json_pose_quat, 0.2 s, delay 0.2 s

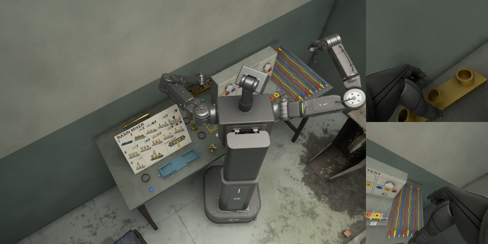R 390 -412 489, 0 0 -100, 100 0 0, 81, tips 13 -10 103, 18 89 104, 3 90 105, -11 90 102, -24 88 86. L 566 203 74, 7 -18 -98, -89 -46 2, 64, tips 12 -1 105, 17 -77 105, 3 -78 105, -11 -78 102, -23 -79 90. Base. Camera -735 220 1692, 52 6 -85, -2 -100 -8
{"right": {"position": [0.390, -0.412, 0.489], "rotation": [0.002, -0.707, -0.707, 0.000], "gripper": 0.081, "thumb": [0.013, -0.010, 0.103], "index": [0.018, 0.089, 0.104], "middle": [0.003, 0.090, 0.105], "ring": [-0.011, 0.090, 0.102], "little": [-0.024, 0.088, 0.086]}, "left": {"position": [0.566, 0.203, 0.074], "rotation": [0.057, 0.852, -0.515, 0.078], "gripper": 0.064, "thumb": [0.012, -0.001, 0.105], "index": [0.017, -0.077, 0.105], "middle": [0.003, -0.078, 0.105], "ring": [-0.011, -0.078, 0.102], "little": [-0.023, -0.079, 0.090]}, "base": [0.000, 0.000, 0.000]}

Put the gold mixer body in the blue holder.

{"right": {"position": [0.391, -0.412, 0.488]}, "left": {"position": [0.567, 0.202, 0.061], "thumb": [0.013, -0.001, 0.104]}}
